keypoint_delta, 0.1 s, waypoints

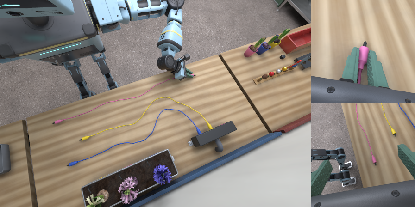R -542 453 132, 71 67 22, 27 3 -96, 110. L 255 727 445, 81 59 4, 5 0 -100, 15. Base. Camera 1562, 5 94 33, 100 -6 0

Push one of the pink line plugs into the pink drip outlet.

R501500500 L502503499498500512500500483 B500500500
